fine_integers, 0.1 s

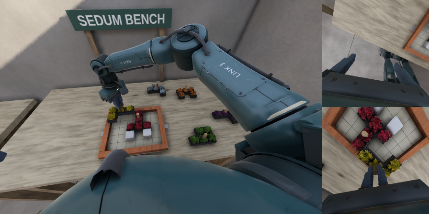R 520 42 962, 0 0 -100, -73 68 1, 13. L 310 361 1095, 0 0 -100, 0 -100 0, 110. Base. Head -20 48. Camera 104 -27 1356, 63 -23 -74, -34 -94 0
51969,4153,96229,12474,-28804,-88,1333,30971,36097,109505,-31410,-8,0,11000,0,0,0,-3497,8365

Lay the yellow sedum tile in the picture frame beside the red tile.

51916,4045,96076,12498,-28803,-78,35,30961,36115,109494,-31416,-11,1,11000,2,4,1,-3484,8367
